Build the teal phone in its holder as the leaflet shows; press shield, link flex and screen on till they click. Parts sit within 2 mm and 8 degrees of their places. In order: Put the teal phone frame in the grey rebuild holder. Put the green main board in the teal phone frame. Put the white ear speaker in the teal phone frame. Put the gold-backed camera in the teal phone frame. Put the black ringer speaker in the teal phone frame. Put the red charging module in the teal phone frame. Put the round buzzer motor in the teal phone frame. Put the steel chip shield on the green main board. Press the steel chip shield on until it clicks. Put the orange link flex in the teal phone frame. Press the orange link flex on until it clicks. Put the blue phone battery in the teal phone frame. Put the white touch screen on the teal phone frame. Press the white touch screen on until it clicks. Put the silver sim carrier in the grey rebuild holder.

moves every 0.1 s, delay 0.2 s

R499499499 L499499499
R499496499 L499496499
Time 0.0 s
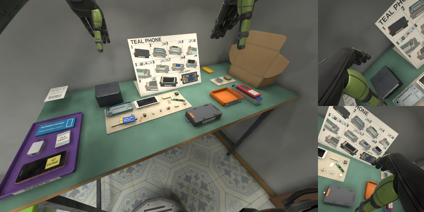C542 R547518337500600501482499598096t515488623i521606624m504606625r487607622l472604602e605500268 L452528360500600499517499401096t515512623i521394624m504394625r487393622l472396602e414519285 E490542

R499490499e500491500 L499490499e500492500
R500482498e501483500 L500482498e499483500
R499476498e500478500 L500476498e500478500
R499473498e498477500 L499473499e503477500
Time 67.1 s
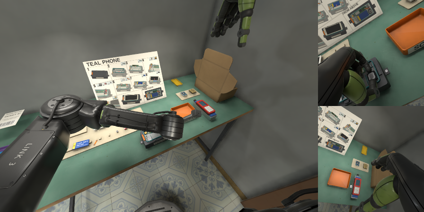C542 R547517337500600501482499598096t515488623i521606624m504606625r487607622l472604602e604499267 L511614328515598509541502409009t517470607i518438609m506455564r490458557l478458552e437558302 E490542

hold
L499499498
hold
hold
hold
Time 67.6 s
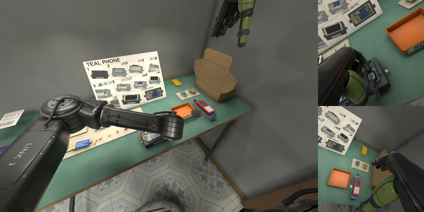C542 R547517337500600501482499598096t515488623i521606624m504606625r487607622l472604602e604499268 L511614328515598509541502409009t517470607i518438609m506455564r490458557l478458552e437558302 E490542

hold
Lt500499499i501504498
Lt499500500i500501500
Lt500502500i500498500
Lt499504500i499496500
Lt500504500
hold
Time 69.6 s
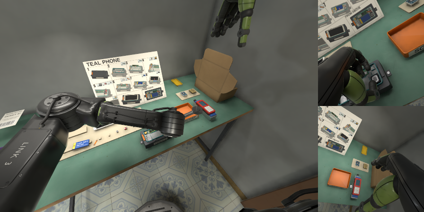C542 R547517337500600501482499598096t515488623i521606624m504606625r487607622l472604602e604499267 L511610328515598509541502409013t517472606i517433608m506456574r490460565l478461557e437556302 E490542

L489485500t500499500i500502500m500500501r500500501l500500502
L478483501499500501500t500497499i500503499m500500498r500500499l500500499
L467486503498500503500t500501501i500498501m500500502r500500501l500500501
L458492504498499504500m500500501e468491492
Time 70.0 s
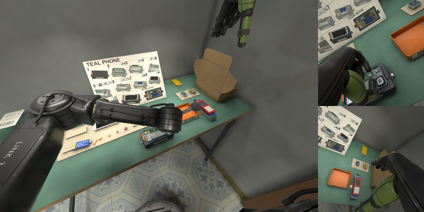C542 R547517337500600501482499598096t515488623i521606624m504606625r487607622l472604602e604499267 L506605328515599508541502409009t517470606i518436607m506457573r490460565l479461559e432553301 E490542

L455497505498499504500t500502501e464492489
L455500505497499504500e466496488
L455504504497499505500e467499487
L455507505498499505500e467499485
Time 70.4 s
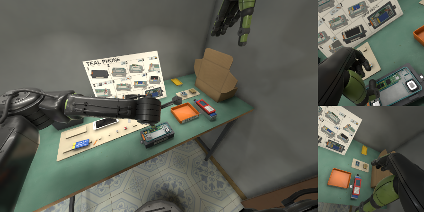C542 R547517337500600501482499598096t515488623i521606624m504606625r487607622l472604602e604499268 L487603331509600504542500409010t517471607i518435608m506457574r490460566l479461559e417550296 E490542

L455512505497499504500e467504483
L457513505497499504500e470504483
L462517504498499504500
L471519503
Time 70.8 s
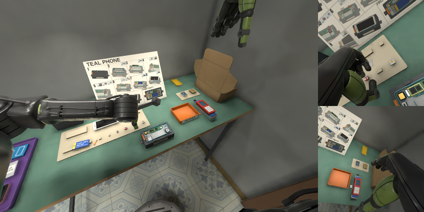C542 R547517337500600501482499598096t515488623i521606624m504606625r487607622l472604602e605500267 L467608333502600500543499410011t517471607i518435608m506457574r490460566l479461559e403551289 E490542

L482518501
L491514500
L497508499
hold
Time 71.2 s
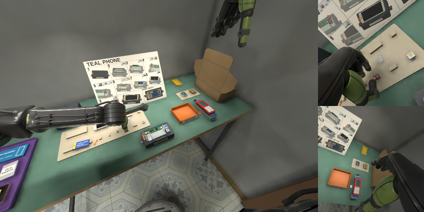C542 R547517337500600501482499598096t515488623i521606624m504606625r487607622l472604602e605500268 L458616334501600500543499410011t517471607i518435608m506457574r490460566l479461559e397555285 E490542

L500500499
hold
L500499499
hold
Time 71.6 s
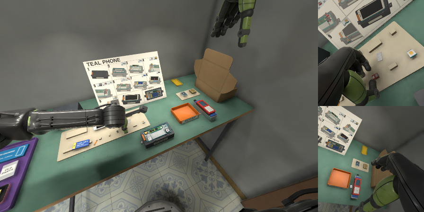C542 R547517337500600501482499598096t515488623i521606624m504606625r487607622l472604602e605500267 L458617334501600500543500410011t517471607i518435608m506457574r490460566l479461559e397556285 E490542

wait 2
L500498499
hold
L500499499
hold
L500500500
L499503501
L499507501
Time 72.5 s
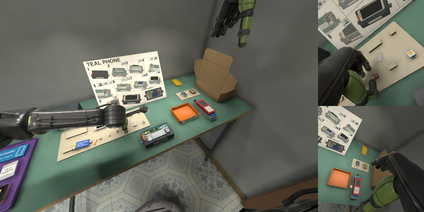C542 R547517337500600501482499598096t515488623i521606624m504606625r487607622l472604602e605500268 L458617334500600500543500410011t517471607i518435608m506457574r490460566l479461559e398556285 E490542

L499507500
L499505499
L499503499500500500500
L499502499
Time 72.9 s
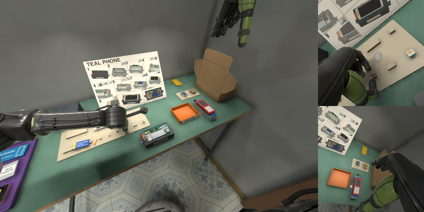C542 R547517337500600501482499598096t515488623i521606624m504606625r487607622l472604602e605500267 L458620335500600500543499410011t517471607i518435608m506457574r490460566l479461559e398557285 E490542

hold
L500499499
hold
hold
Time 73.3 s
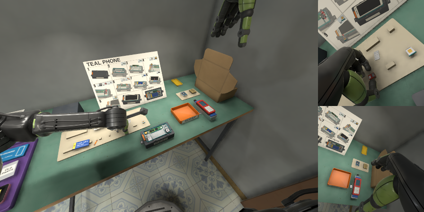C542 R547517337500600501482499598096t515488623i521606624m504606625r487607622l472604602e605500267 L458621335500600499543499410011t517471607i518435608m506457574r490460566l479461559e398558285 E490542

Lt500495500i500505500
hold
Li500505500
Li500505500
Lt500499500i501505500
Lt500499500i501505500
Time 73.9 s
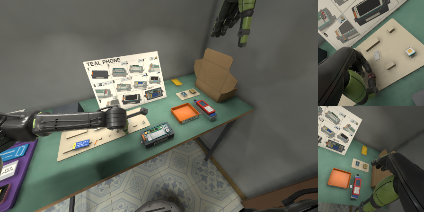C542 R547517337500600501482499598096t515488623i521606624m504606625r487607622l472604602e605500268 L458621335500600500543499410003t517466607i518439608m506457574r490460566l479461559e398558285 E490542

Lt500497500i501505500
Lt500497500i500505500
Lt500499498i500502498
Lt501497497i501504497m500500497r500500497l500500498
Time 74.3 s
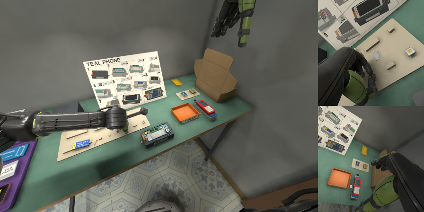C542 R547517337500600501482499598096t515488623i521606624m504606625r487607622l472604602e605500268 L458621335500600500543499410000t517466607i519444609m506457574r490460566l479461559e398558285 E490542

Ll501500497
Lt501495498i501505498m500500497r500500497
Lm500500497r500500497l501499498
Lm500500497l500500498
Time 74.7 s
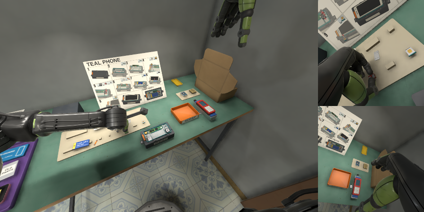C542 R547517337500600501482499598096t515488623i521606624m504606625r487607622l472604602e605500267 L458621335500600499543499410000t518466606i519445608m506457572r490460563l479461557e398558285 E490542

Lm500500497r500500497l500500498
L500498499m500500497r500500497l500500498
L500492499
L501485499m500500497r500499498l500499498e501490502
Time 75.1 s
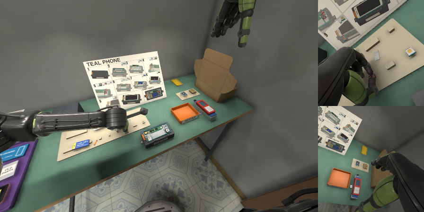C542 R547517337500600501482499598096t515488623i521606624m504606625r487607622l472604602e605500268 L458621335500600499543499410000t518466607i519445609m506457568r490460560l479460554e398558285 E490542

Re500500500 L508478499e507486505
L519474498e514486510
L531476497m500499499r500498499l500499500e525488516
L540481497499499500500
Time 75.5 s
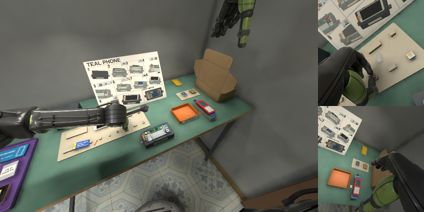C542 R547517337500600501482499598096t515488623i521606624m504606625r487607622l472604602e605499268 L461614335500600500543499410000t518466607i519445609m506457565r490459558l478459552e401553288 E490542

L545486497
L546488498
L545493497
L546496497e545498514
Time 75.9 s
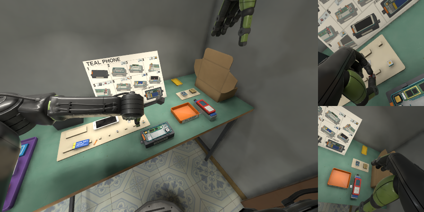C542 R547516337500600501482499598096t515488623i521606624m504606625r487607622l472604602e604499267 L479606334500600499544499410001t518466607i519445609m506456564r490457557l478459552e417550296 E490542

L546500497e545500511
L543505497e545504508
L535511497499500500500e537508505
L525513498e526507502
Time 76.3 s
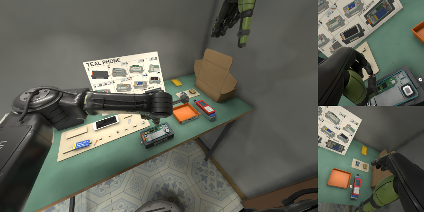C542 R547517337500600501482499598096t515488623i521606624m504606625r487607622l472604602e605500267 L500606333500600499544499410001t518466607i519445609m506456564r490457557l478459552e437551302 E490542

L514514498
L505511498
L500504499
hold
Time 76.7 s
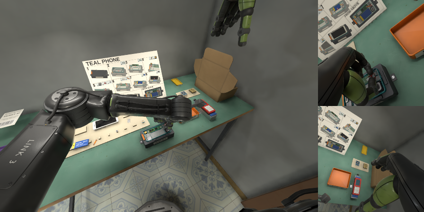C542 R547516337500600501482499598096t515488623i521606624m504606625r487607622l472604602e604499267 L509610333500600498544498410001t518466607i519445609m506456564r490457557l478459552e444553302 E490542

hold
hold
L499499499501499496500
L498500500503496489500
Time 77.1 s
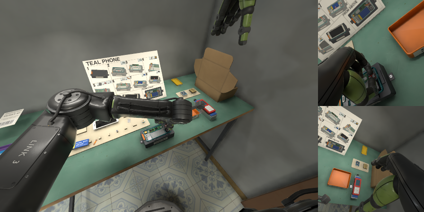C542 R547516337500600501482499598096t515488623i521606624m504606625r487607622l472604602e604499267 L509612333500600498544498410001t518466607i519445609m506456564r490457557l478459552e445553302 E490542

L497501500503496488500
L498501499
L500501499
L500501499
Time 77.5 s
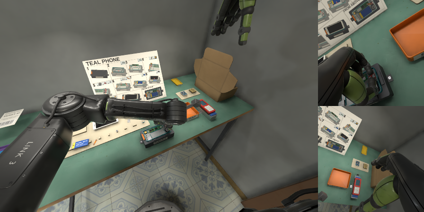C542 R547516337500600501482499598096t515488623i521606624m504606625r487607622l472604602e604499267 L509612333513599501548495412001t518466607i519445609m506456564r490457557l478459552e439556302 E490542

L500502499
L499503499
hold
hold
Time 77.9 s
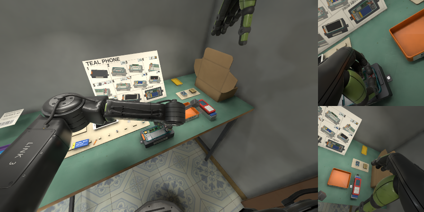C542 R547516337500600501482499598096t515488623i521606624m504606625r487607622l472604602e604499267 L510613333513599501548495412001t518466607i519445609m506456564r490457557l478459552e439557302 E490542

L499499499
hold
hold
hold
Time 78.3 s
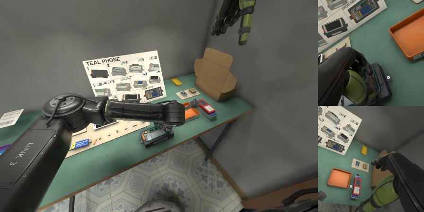C542 R547516337500600501482499598096t515488623i521606624m504606625r487607622l472604602e604499267 L510614333513599501548495412001t518466607i519445609m506456564r490457557l478459552e439557302 E490542

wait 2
Lt500498499i500503498
Lt499500500i500501500
Lt500502500i500498500
Lt500505500i500495500
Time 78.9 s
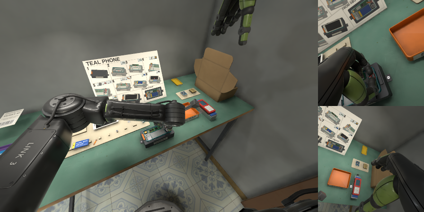C542 R547516337500600501482499598096t515488623i521606624m504606625r487607622l472604602e604499267 L510614333513599501548495412001t518466607i519445609m506456564r490457557l478459552e439557302 E490542

Lt501504500
Lt501500500
Lt500498500
hold
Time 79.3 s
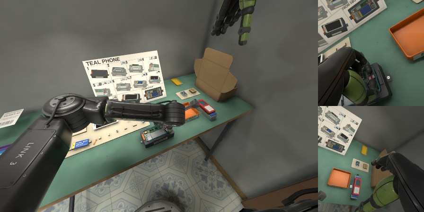C542 R547516337500600501482499598096t515488623i521606624m504606625r487607622l472604602e604499267 L510614333513599501548495412007t518470607i519441608m506456564r490457557l478459552e439557302 E490542

L499498499
L499495499
L499492499i500497500m500500501r500500501l500500501
L500489499i500498500m500501505r500501502l500500502
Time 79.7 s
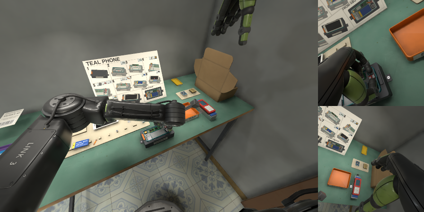C542 R547516337500600501482499598096t515488623i521606624m504606625r487607622l472604602e604499267 L510613333513599501548495412006t518468607i519440609m506456564r490457557l478459552e439556302 E490542

L500490499t500499500m500501507r500503504l501502505
Li499500499m500501507r500502504
L499498499i499501499m500500505l500500503
Lr500500502l500500502
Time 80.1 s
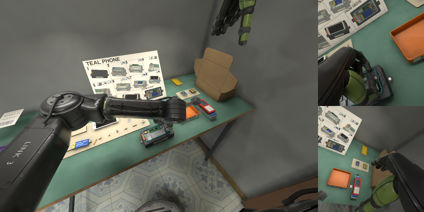C542 R547516337500600501482499598096t515488623i521606624m504606625r487607622l472604602e604499267 L510610333513599501548495412005t518468607i519438608m506457571r490460561l479460557e439555302 E490542

Lr500500502
L497494499t500503499i500497500m500500501r500500502l501501502
L493487499r500500502
L483483498t500503500r500500502
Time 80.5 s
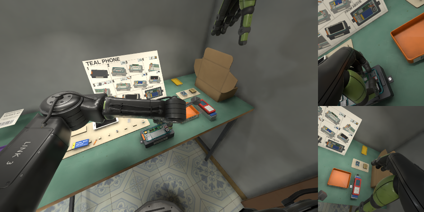C542 R547516337500600501482499598096t515488623i521606624m504606625r487607622l472604602e604499267 L509609333513599501548495412005t518468607i518438608m506457573r490460564l479460559e439555302 E490542

L468483497500500501500
L453488496499499503500e461490492
L444493496499499504500e455492488
L439499496500499504500e450495483
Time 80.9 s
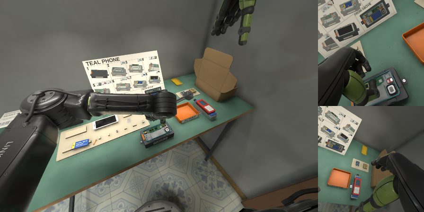C542 R547516337500600501482499598096t515488623i521606624m504606625r487607622l472604602e604499267 L496603332511599501548496412009t518471607i518436608m506457574r490460566l479461560e427551300 E490542

L439504496499500504500
L439508496499500505500
L440512496500499505500
L446517496499499504500e462506473
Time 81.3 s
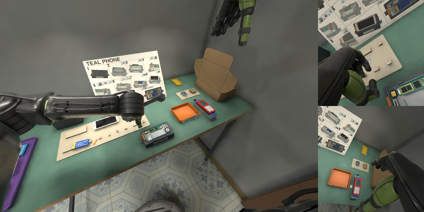C542 R547516337500600501482499598096t515488623i521606624m504606625r487607622l472604602e605499267 L470604331504600500549498413009t518471607i518436608m506457574r490460566l479461560e405550290 E490542

L459520497e471506477
L472519498500500501500
L486517498
L495512499
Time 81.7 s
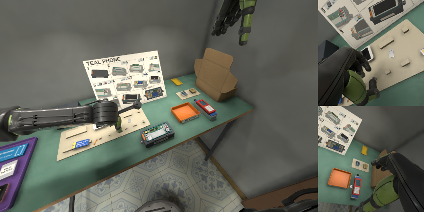C542 R547516337500600501482499598096t515488623i521606624m504606625r487607622l472604602e605499268 L451613330501600499549499413009t518471607i518436608m506457574r490460566l479461560e392554280 E490542

L499504499
L500500499
hold
hold
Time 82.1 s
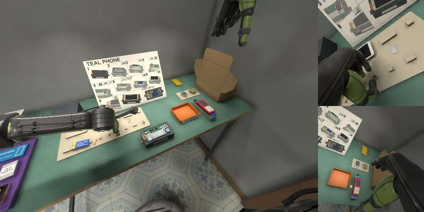C542 R547516337500600501482499598096t515488623i521606624m504606625r487607622l472604602e605499268 L449617329501600499549499413009t518471607i518436608m506457574r490460566l479461560e391556279 E490542

Re503496500 L499503500
L499506501
L500507501
L500507500
L500503499
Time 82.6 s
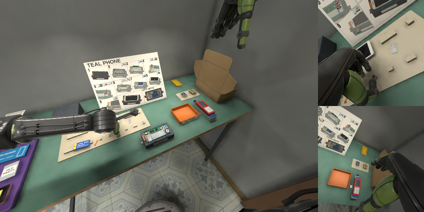C542 R547518337500600501482499598096t515488623i521606624m504606625r487607622l472604602e605500268 L449620330501600499549499413009t518471607i518436608m506457574r490460566l479461560e391558279 E490542

hold
hold
L499499499
hold
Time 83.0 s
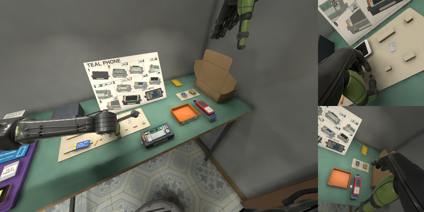C542 R547518337500600501482499598096t515488623i521606624m504606625r487607622l472604602e605500268 L449622330501600499549499413009t518471607i518436608m506457574r490460566l479461560e391559280 E490542

hold
Lt500495500i500505500
hold
Li501505500
Lt500498500i501505500
Li501505500
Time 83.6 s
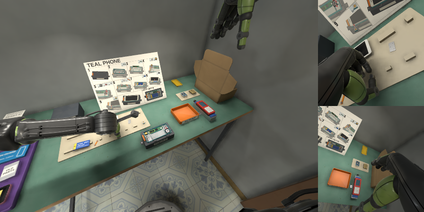C542 R547518337500600501482499598096t515488623i521606624m504606625r487607622l472604602e605500268 L449622330501600499549499413003t518466607i518440608m506457574r490460566l479461560e391559279 E490542

Lt500498500i500505500
Lt500498500i500505500
Lt500501499i500501499
Lt500499498i500502498m500500499r500500499l500500499
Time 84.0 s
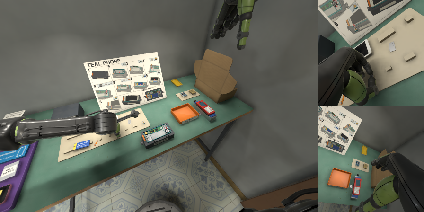C542 R547518337500600501482499598096t515488623i521606624m504606625r487607622l472604602e605500268 L449622330501600499549499413000t518465607i519445609m506457574r490460566l479461560e391559279 E490542

L500500499m500500497r500500497l500500498
Lt500497499i500502499l500500497
Lm500500497r500500497
Lm500500497r500499498l500499498
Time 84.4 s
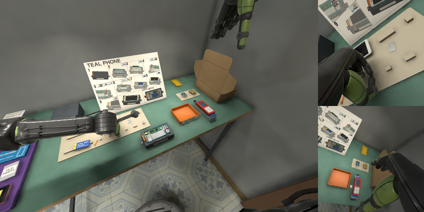C542 R547518337500600501482499598096t515488623i521606624m504606625r487607622l472604602e605500268 L449622330501600499549499413000t518466606i519445608m507457571r490460563l479461558e391559279 E490542

Ll500499498
hold
L500497499
L501489499
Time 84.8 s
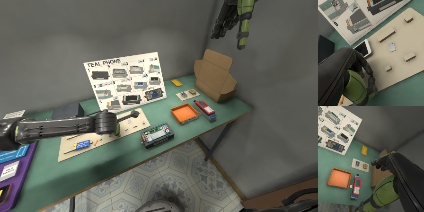C542 R547518337500600501482499598096t515488623i521606624m504606625r487607622l472604602e605500268 L449622330501600499549499413000t517465606i519445608m507457569r491459561l478460555e391559279 E490542

L504481500
L516475501
L531473502e523486520
L547477503500501500500e538488529
